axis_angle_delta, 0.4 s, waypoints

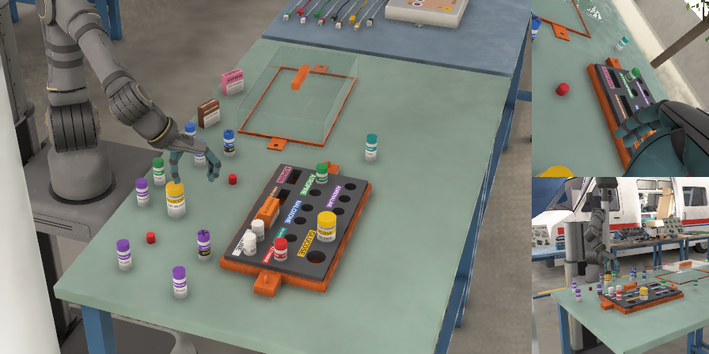R 364 -58 101, 2 0 -100, 85 53 1, 53, tips 13 6 105, 18 72 106, 3 73 105. Camera 1003 -1361 1120, -29 77 -58, 94 34 -1

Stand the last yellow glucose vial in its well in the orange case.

position: -4.3 -0.1 -0.7; rotation: -0.01 0.13 0.99 7.7; gripper: 5.3; thumb: 0.0 0.0 0.0; index: 0.0 0.0 0.0; middle: 0.0 0.0 0.0
